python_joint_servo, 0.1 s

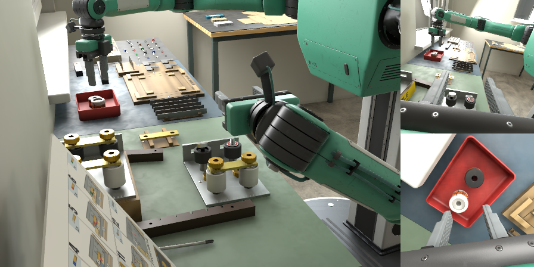R joints 90 43 -86 75 89 -92 78, 706 -331 104, 1 1 -100, -72 -69 -1, 50. L joints 33 37 1 92 128 -96 -54, 554 298 232, -10 -99 -5, -100 10 1, 58. Torso joints 486. Base. Camera 879 964 504, -32 -85 -42, -93 37 -3
right.servo_j([1.564, 0.756, -1.508, 1.309, 1.552, -1.610, 1.361])
right.gripper.move(0.050)
left.servo_j([0.583, 0.654, 0.022, 1.607, 2.238, -1.678, -0.943])
left.gripper.move(0.058)
torso.move(0.486)
base.move(0.000, 0.000, 0.000)

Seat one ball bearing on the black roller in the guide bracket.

right.servo_j([1.570, 0.713, -1.504, 1.402, 1.559, -1.622, 1.418])
left.servo_j([0.582, 0.654, 0.022, 1.606, 2.237, -1.678, -0.945])
torso.move(0.487)
